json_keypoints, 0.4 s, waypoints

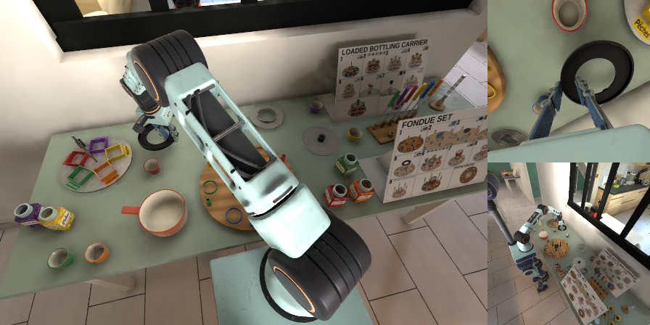R 631 263 70, 15 -8 -99, 42 91 -1, 31. Base. Camera -10 118 750, 55 -13 -83, -23 -97 0
{"arm": {"points": [613.1, 272.6, 187.8, 620.2, 239.7, 69.8, 642.0, 286.4, 69.3]}, "base": [0.0, 0.0, 0.000]}

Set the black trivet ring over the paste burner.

{"arm": {"points": [577.0, 216.2, 231.2, 597.8, 205.2, 113.1, 597.9, 225.5, 113.0]}, "base": [0.0, -0.1, 0.000]}
